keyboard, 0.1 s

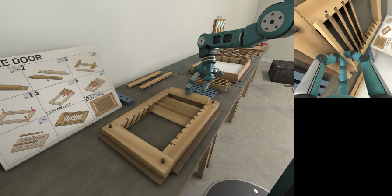R 188 301 593, -59 75 -30, -79 -47 39, 2, tips 0 -7 150, 12 7 153, -6 3 150. Base. Camera 357, -1 48 88, 100 2 0

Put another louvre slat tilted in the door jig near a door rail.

> f1 w1 x2
